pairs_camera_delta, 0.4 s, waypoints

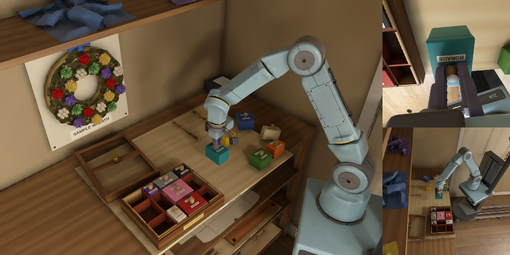R 93 68 1325, 0 79 61, 66 -46 59, 14. Camera 1015, 0 -80 -60

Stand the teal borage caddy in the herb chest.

position x=-89 y=+71 z=-62 rotation rx=-0.1 ry=-0.1 rz=+0.1 grip=-14
